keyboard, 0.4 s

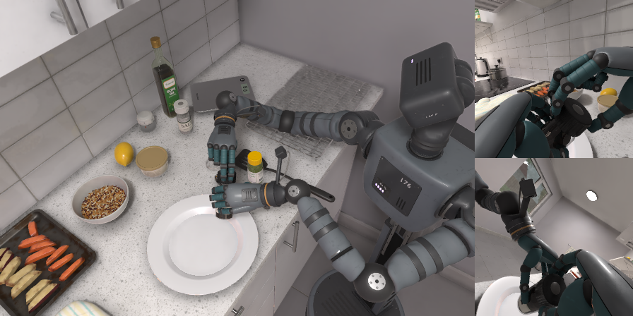R -73 765 639, -8 79 -61, 2 -61 -79, 52, tips 15 13 124, 25 79 126, 6 81 126, -10 43 56, -22 41 51. L -85 806 604, -49 73 49, 87 37 31, 43, tips 14 -14 124, 21 -72 125, 4 -73 125, -13 -72 122, -28 -68 110. Camera 947, -5 74 67, 100 6 0

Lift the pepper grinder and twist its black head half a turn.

R> z22 thumb 0 -6 0 index -1 8 0 middle 0 6 0 ring 0 -1 5 little 0 -1 5 L> x15
